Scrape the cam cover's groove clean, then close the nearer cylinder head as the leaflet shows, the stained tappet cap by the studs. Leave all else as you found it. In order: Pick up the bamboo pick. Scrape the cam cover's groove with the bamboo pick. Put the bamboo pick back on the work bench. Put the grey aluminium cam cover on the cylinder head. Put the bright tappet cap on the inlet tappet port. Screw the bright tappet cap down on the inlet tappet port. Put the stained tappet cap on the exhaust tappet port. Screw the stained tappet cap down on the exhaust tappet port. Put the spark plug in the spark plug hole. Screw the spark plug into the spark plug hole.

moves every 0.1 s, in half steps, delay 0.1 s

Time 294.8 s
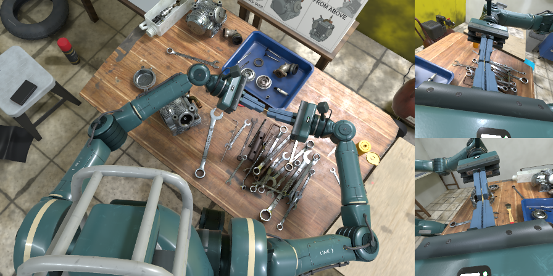C572 R550723342407513535536500593001e599715247 L546719343587534466464500407001e435711322

hold
hold
hold
hold
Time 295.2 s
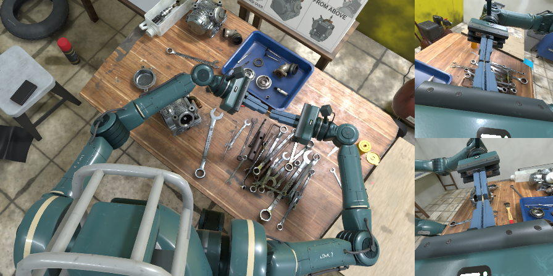C572 R551723341408513536537500593001e599715246 L547719342587534465463500407001e436711322

R500500500500500500500 L500500500500500500540
L500500500500500500540
L500500500500500500540
L500500500500500500540
L500500500500500500540
L500500500500500500540
L500500500500500500540
L500500500500500500540
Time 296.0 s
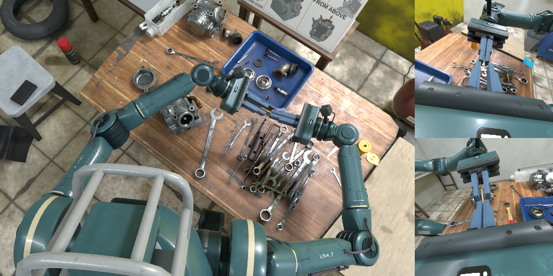C572 R551723341408513537537500593001e599715246 L548719342587534465463500407018e436711322

L500500500500500500540
L500500500500500500538
hold
hold
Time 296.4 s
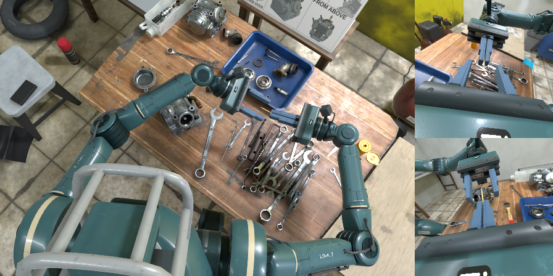C572 R551723341408513537537500593001e599715246 L548719342587534465463500407054e436711322

hold
hold
L485494506
L450482520
